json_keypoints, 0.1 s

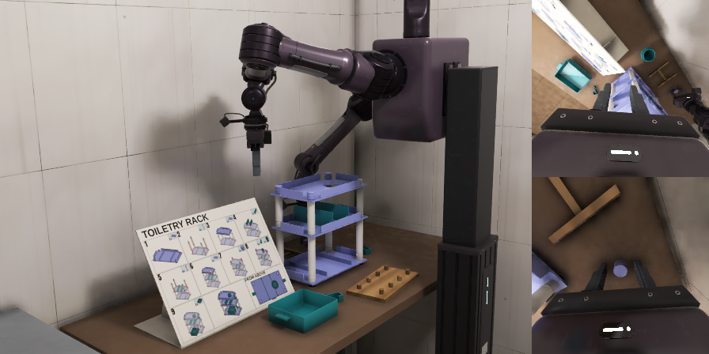R 503 -106 15, 0 0 -100, 86 -50 0, 50. L 415 270 349, 0 -1 -100, 61 -79 0, 34. Base. Camera -673 1607 685, 61 -77 -20, -79 -62 -3
{"right": {"points": [503.0, -106.5, 135.2, 472.9, -88.8, 15.2, 533.2, -123.9, 15.2]}, "left": {"points": [415.3, 271.2, 468.9, 431.2, 249.2, 349.0, 398.6, 291.7, 348.8]}, "base": [0.0, 0.0, 0.000]}

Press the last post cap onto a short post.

{"right": {"points": [503.1, -106.2, 135.4, 490.2, -98.8, 15.4, 516.0, -113.6, 15.3]}, "left": {"points": [415.5, 271.0, 468.8, 431.3, 249.1, 348.9, 398.7, 291.7, 348.8]}, "base": [0.1, 0.0, 0.000]}
